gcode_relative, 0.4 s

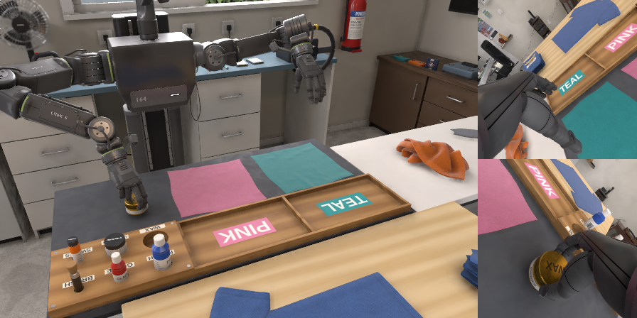R 494 -155 41, 0 0 -100, 94 35 0, 52, tips 13 7 105, 20 71 105, 5 71 105, -8 34 51, -18 33 46. L 446 381 246, 0 0 -100, -100 0 0, 81, tips 13 10 103, 18 -89 104, 3 -90 105, -11 -90 102, -24 -88 86. Base. Camera 1345 -188 618, -81 32 -49, 37 93 -1

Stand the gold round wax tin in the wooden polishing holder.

T1 G91 G1 X72.8 Y10.5 Z22.9 A0.0 B0.0 C0.0 S37.1
T1 M100 (ring) 0.1 -0.1 -1.7
T1 M100 (little) -0.2 0.1 -1.7
